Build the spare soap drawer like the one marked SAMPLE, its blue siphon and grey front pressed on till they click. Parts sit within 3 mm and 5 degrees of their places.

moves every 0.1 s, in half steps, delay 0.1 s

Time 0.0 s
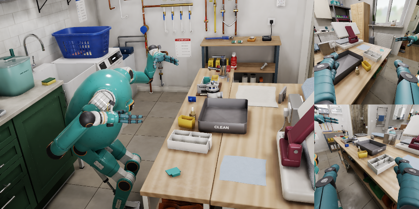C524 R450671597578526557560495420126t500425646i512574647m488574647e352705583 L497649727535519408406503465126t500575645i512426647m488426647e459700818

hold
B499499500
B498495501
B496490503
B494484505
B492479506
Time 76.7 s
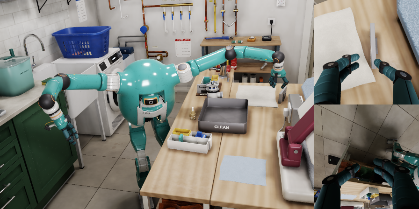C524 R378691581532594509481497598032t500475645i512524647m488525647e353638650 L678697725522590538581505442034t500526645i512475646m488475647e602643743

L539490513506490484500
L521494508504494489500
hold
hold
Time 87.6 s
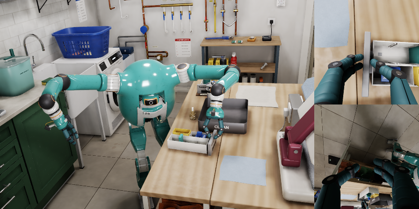C524 R378691581532594509481497598032t500475645i512524647m488525647e353639650 L550707599483590461407499538016t500517645i512485646m488484646e593656689

L495434522485490487500t500514500i500485500m500482500
L492428536477486478500t500513500i500486500m500485500
L489428544471484476500m500492500
L490436546472484477500
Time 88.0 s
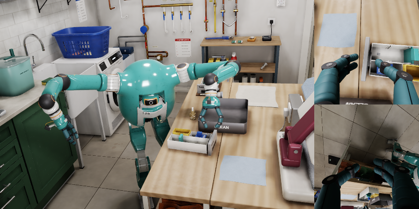C524 R378691581532594509481497598032t500475645i512524647m488525647e353639650 L549692605499584446405517528044t500531645i512471646m488469647e596649695

L491448544478486481500
L494460536485492487500
L494472527e501482513
L497482517e500484509
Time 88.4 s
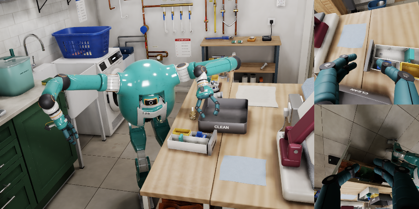C524 R377691581532594509481497598032t500475645i512524647m488525647e353639650 L547683613511577437406529519045t500532645i512469646m488469647e597645699

hold
L500502500502500499500
hold
hold
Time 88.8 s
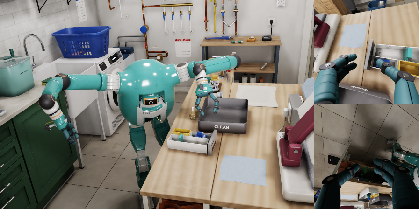C524 R378691581532594509481497598032t500475645i512524647m488525647e353639650 L547682613511577437406529519045t500532645i512469646m488469647e597644700

hold
hold
hold
hold
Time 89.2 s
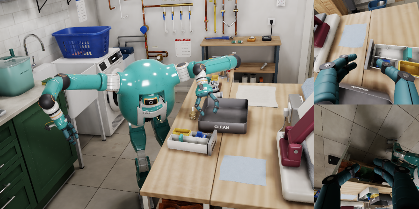C524 R378691581532594509481497598032t500475645i512524647m488525647e353639650 L547682613511577437406529519045t500532645i512469646m488469647e597644700

hold
hold
hold
hold
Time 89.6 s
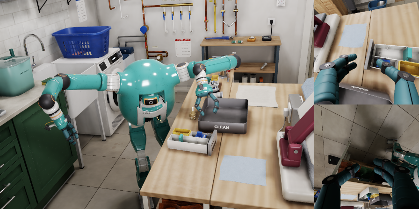C524 R378691581532594509481497598032t500475645i512524647m488525647e353639650 L547682613511577437406529519045t500532645i512469646m488469647e597644700

done
